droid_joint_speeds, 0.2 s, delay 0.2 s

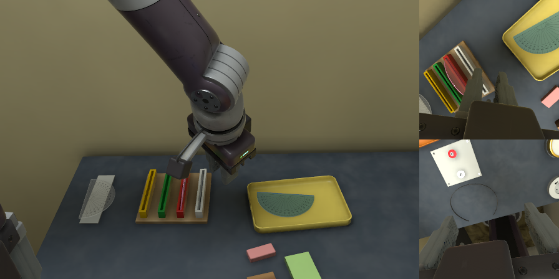R joints -32 30 33 84 0 33 32, 413 32 255, 0 0 -100, 0 -100 0, 94. L joints 20 80 3 65 -38 34 63, 508 432 94, -7 34 -94, 76 -59 -27, 20. Torso joints 884. Camera 617 -87 552, -19 78 -60, 98 19 -7

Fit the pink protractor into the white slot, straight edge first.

[0.00, 0.00, 0.00, 0.00, 0.00, 0.00, 0.00, 0.00, 0.19, -0.15, 0.08, 0.19, 0.42, -0.17, 0.18, 0.78, 0.000]
